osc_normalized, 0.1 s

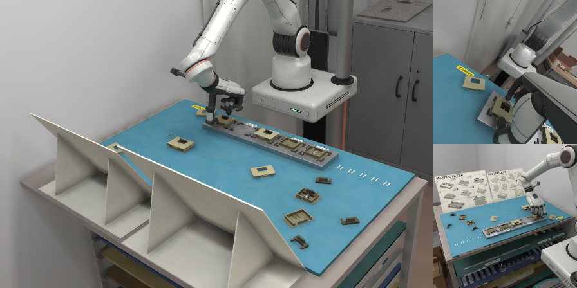R 467 -4 41, -3 -5 -100, -100 -1 3, 31, tips 24 30 157, 24 102 158, 9 63 90, -14 61 80, -32 59 73. Base. Camera 1700 1137 904, -63 -60 -50, -66 75 -7

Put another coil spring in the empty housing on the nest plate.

[0.011, -0.009, 0.043, -0.001, 0.002, 0.043, 0.53, 0.000, 0.000, 0.000, -0.008, -0.004, 0.003, 0.000, 0.000, 0.000, 0.000, -0.021, 0.022, 0.005, -0.008, 0.009, 0.000, 0.000, 0.000]
